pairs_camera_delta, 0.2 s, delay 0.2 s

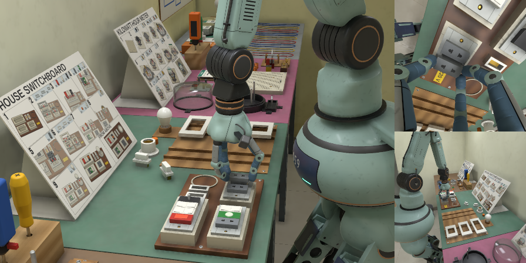R 71 92 1162, 2 92 40, -97 -7 22, 31, tips 0 -50 147, 9 5 146, -8 6 146. Base. Camera 611, -3 -92 -39

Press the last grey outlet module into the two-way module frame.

position x=+0 y=+11 z=+5 grip=-15 thumb thumb_x=+0 thumb_y=+12 thumb_z=-2 index index_x=-1 index_y=-6 index_z=-2 middle middle_x=+1 middle_y=-7 middle_z=-2 | base forward=+0 left=+0 turn_left=+0.0
